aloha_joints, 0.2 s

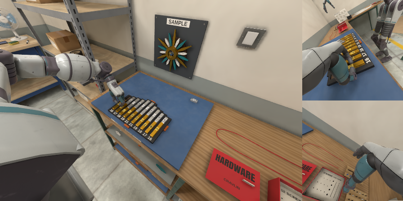R joints 14 90 20 130 -106 72 -138, 556 -414 319, 0 0 -100, 100 0 0, 119, tips 21 -14 152, 30 130 154, 6 130 155. L joints 94 87 -100 88 137 -74 -102, 461 573 36, -11 -13 -99, -5 99 -12, 6, tips 24 -40 134, 27 -75 136, 9 -56 78. Torso joints 498. Base. Head 39 44. Camera 167 51 619, 56 45 -70, 63 -78 0
[1.647, 1.526, -1.748, 1.543, 2.383, -1.293, -1.774, 0.05, 0.024, -0.040, 0.134, 0.027, -0.075, 0.136, 0.009, -0.056, 0.078, 0.238, 1.563, 0.341, 2.266, -1.858, 1.251, -2.404, 1.00, 0.021, -0.014, 0.152, 0.030, 0.130, 0.154, 0.006, 0.130, 0.155, 0.498, 0.000, 0.000, 0.000, 0.678, 0.774]

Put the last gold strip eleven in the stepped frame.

[1.658, 1.543, -1.729, 1.566, 2.377, -1.298, -1.736, 0.07, 0.024, -0.037, 0.134, 0.026, -0.078, 0.136, 0.009, -0.056, 0.081, 0.239, 1.558, 0.342, 2.267, -1.859, 1.256, -2.406, 1.00, 0.021, -0.014, 0.152, 0.030, 0.130, 0.154, 0.006, 0.130, 0.155, 0.498, 0.000, 0.000, 0.000, 0.677, 0.774]
